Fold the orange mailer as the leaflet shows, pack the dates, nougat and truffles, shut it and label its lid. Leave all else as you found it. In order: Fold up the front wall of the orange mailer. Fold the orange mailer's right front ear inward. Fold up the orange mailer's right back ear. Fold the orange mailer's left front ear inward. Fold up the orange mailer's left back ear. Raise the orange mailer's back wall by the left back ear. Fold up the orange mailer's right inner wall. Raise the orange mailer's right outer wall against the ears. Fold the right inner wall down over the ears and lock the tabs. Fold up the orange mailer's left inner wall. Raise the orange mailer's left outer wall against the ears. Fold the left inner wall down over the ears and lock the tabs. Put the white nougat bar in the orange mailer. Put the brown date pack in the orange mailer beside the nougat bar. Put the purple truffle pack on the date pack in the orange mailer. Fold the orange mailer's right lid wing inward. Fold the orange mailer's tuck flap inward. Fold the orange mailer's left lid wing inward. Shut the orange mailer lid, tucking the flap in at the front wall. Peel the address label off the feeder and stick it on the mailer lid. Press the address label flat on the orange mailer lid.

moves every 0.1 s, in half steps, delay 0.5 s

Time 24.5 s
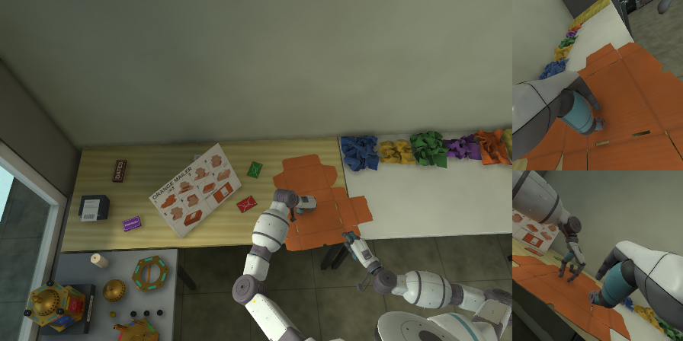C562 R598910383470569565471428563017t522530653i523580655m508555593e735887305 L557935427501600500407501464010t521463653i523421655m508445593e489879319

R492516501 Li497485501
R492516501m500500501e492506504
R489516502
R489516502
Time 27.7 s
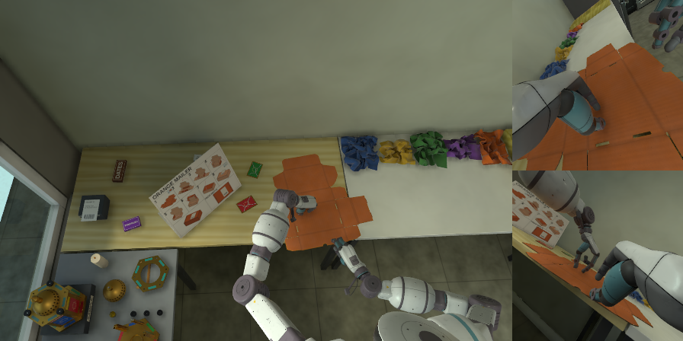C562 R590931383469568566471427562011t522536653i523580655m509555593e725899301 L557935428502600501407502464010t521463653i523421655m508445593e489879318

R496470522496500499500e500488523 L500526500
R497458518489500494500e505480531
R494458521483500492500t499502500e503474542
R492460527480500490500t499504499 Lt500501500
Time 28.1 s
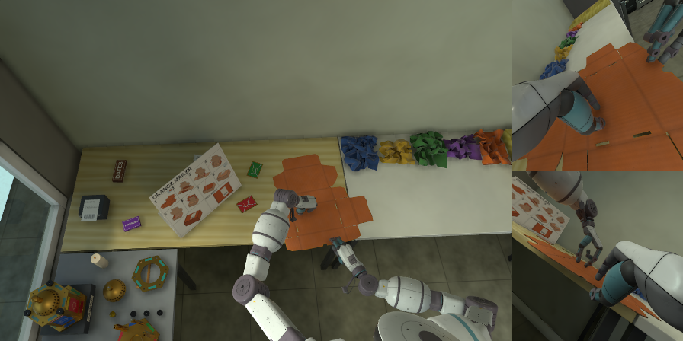C562 R589938389469567567472426561011t522536653i523580655m509555593e722901302 L557935428501600501407501464010t521463653i523420655m508445593e489879319

R492462531478500489500 Li498492502
R491466536480500490500t500508499
R490468540482500491500t501509499 Lt499501500i498492501
R491474543483500492500t501510498
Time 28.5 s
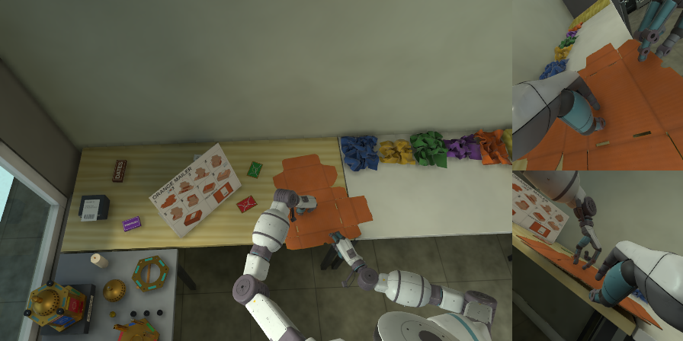C562 R588931392471572563470431566016t522531654i523580655m509555593e723898308 L557935428501600501407501464010t522463653i523420655m508445593e489879319

R491478546485500494500t501510498e485470556
R490486547485498494500t501510498
R489490549488498493500t501509498
R489496552488500493500t501509498
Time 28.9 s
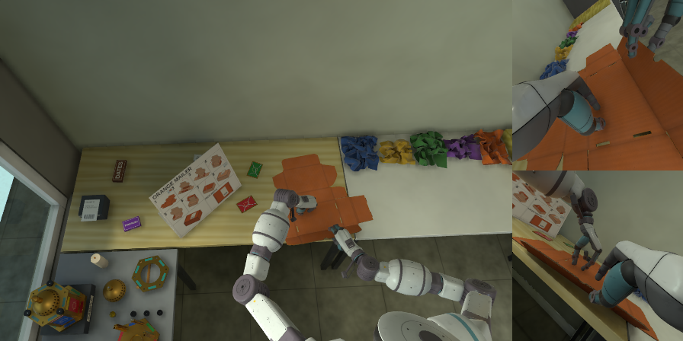C562 R587924398476582552466442574016t521531654i523580655m509555593e721892319 L558935428502600501407502464010t522463653i523421655m508445593e489879319

R489502552488500493500 Lt499500500
R489508549491500496500t501508498
R490514547494500498500
R492522544496500499500e481494518
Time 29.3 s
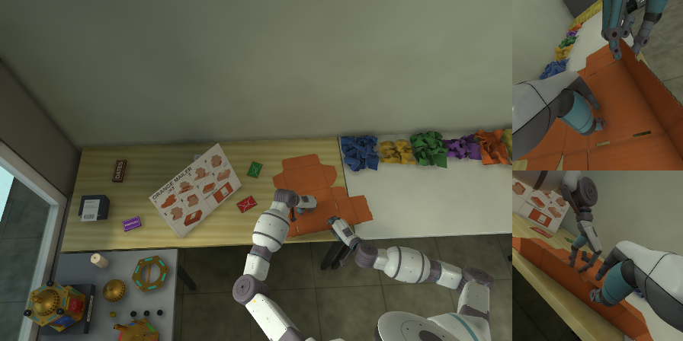C562 R585921406480588544463452579012t521535653i523580655m509555593e718887329 L558935428501600501407501464010t522463653i523420655m508445593e489879319

R493524542t501505499e484496515
R496518529 Li498493502
R498514513
Rt501503500
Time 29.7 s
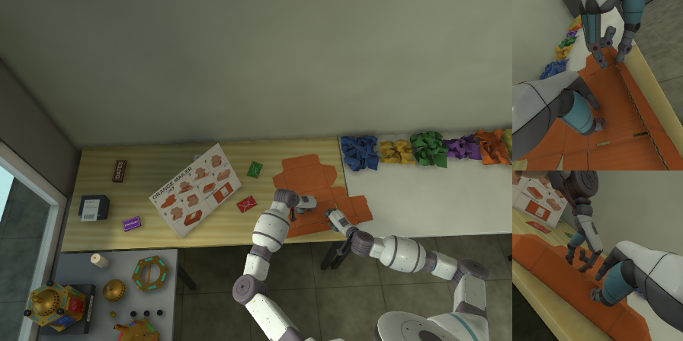C562 R583922415483591537461459583010t521537653i523580655m509555593e713885336 L557935428501600501407501464010t522463653i523420655m508445593e489879319

Li499494502
Rt501502500
Lt501500500
R501508506500500500500t501502500
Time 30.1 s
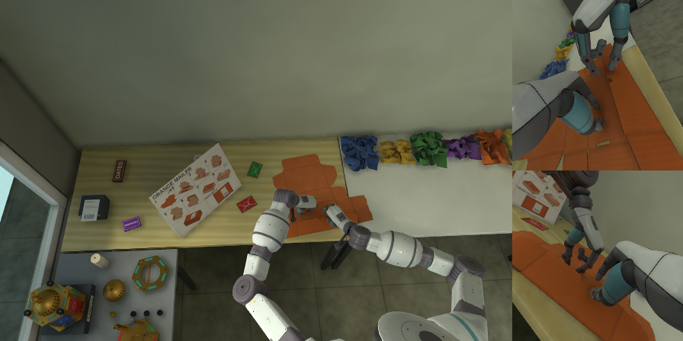C562 R582924419483592536461460583009t521538653i523580655m509555593e711884338 L557935428501600501407502464010t521463653i523420655m508445593e490879319

R504492491495500496500t501501500
R508474476489498494500 Li499492501
R510464463488498493500t500499500
R511466456486500495500
R509464454485500494500e512472514 Li499492501
R515464459483500492500t500499500i500501500
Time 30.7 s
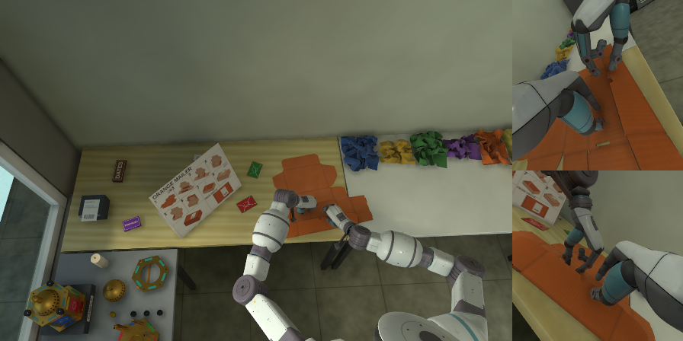C562 R583923418484592535461461584008t522539653i523580655m509555593e711883338 L558935428502600501407502464009t522463653i523421655m508445593e489879318

R548478466486508492500t499494500i499504500 Lt500501500
R583498469491514496500t499490500i499508500
R604508470494518498500t499488500i498510500e576474455 Lt499501501
R609508471494520498500t500488500i499511499e577466453
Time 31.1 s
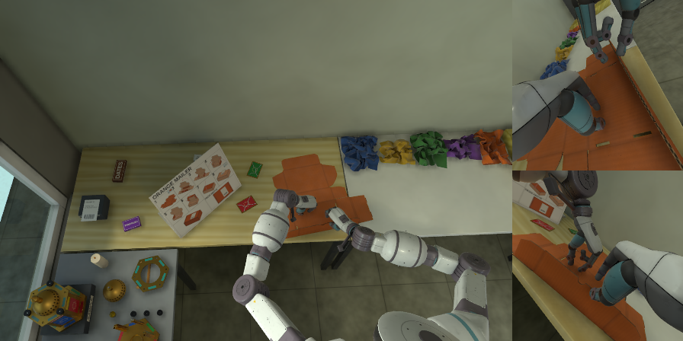C562 R585915408487596527459470586010t522537653i523580655m509555593e714878340 L558935428502600501407502464009t522463653i523421655m508445593e489879319

R606510472492520497500t500489500i499511499e574464451
R600516472492520497500t500491500i499509500e568464449
R583538479495516496500t500494500i500506500e556476452 Lt499502500
R561560485497512498500e535492459
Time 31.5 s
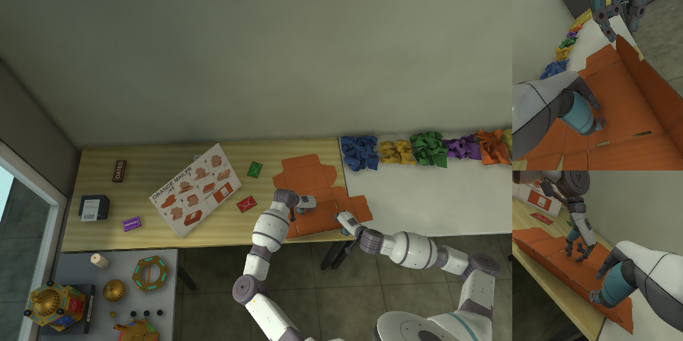C562 R600912401492597521466477591022t521529653i522588655m509555593e725873335 L558935428502600501407502464010t522463653i523420655m508445593e490879319

R532570494e516510472
R510562500e502516484
R500540503 Lt499502500
hold
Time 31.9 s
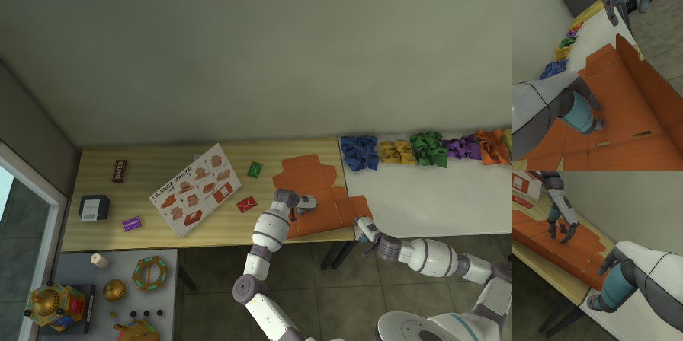C562 R620916395496598519478481596040t521517653i521599655m509555593e739866325 L558935428501600501407501464009t522462653i523420655m508445593e490879319

R499504502
Lt499502501
Li499493502
hold
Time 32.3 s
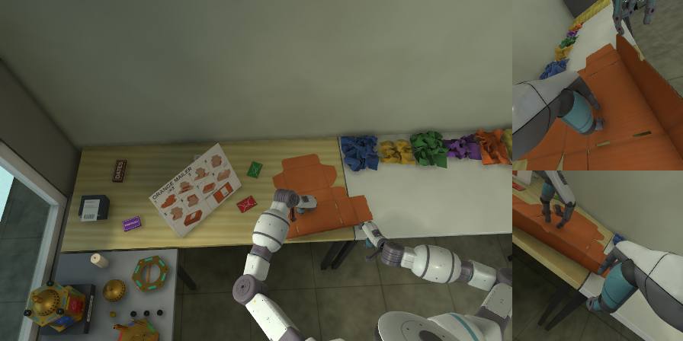C562 R624927393497598518481482596041t521516653i522600654m509555593e741868321 L558935428501600501407502464010t522463653i523420655m508445593e489879319

R498504516
R493506537 Lt499503500i499493501
R486504552
R479500554
R475494551
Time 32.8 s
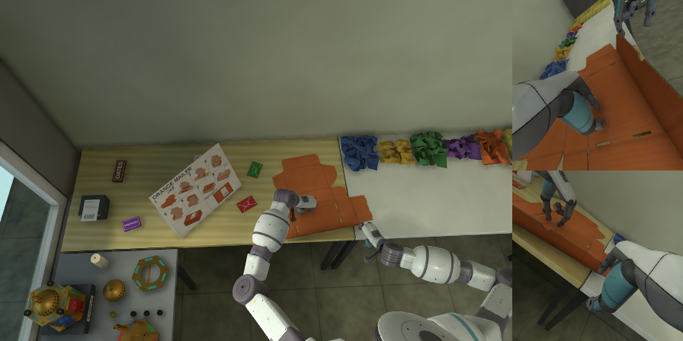C562 R624927393497598518481482596041t521516653i522600654m509555593e741868321 L558935428501600501407502464009t521463653i523421655m508445593e490879319

R467492545e468510533
R459492535
R452494527i500501501
R448496519
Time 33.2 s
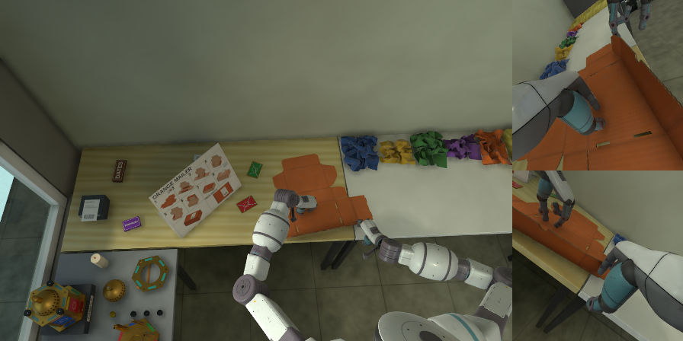C562 R623928400497598518481482596041t521516653i521600654m509555593e737870324 L558935428501600501407502464010t521463653i523421655m508445593e490879319

R447498511
R452500501t500505500i500497500
R461502499498500499500i500493499
R473504502496500499500t500505500i500495499e477504518
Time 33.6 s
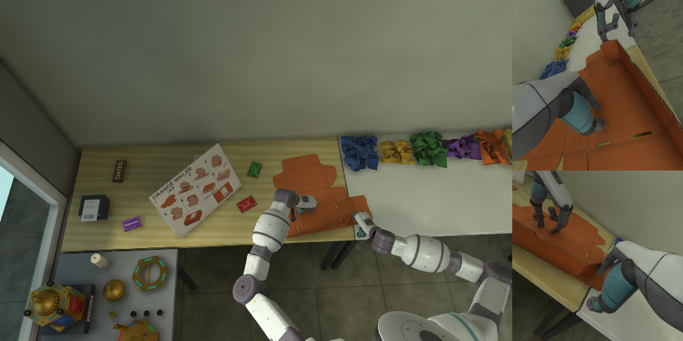C562 R616926408497598517481482597041t521516653i521600654m509555593e729873331 L558935428501600501407502464010t521463653i523421655m508445593e490879319

R482504507494500498500t500504500i501494500
R490504510493498500500t500504500i501496500
R490504510493498500500 Lt499502501
R490504510493500500500t500503500i500498500
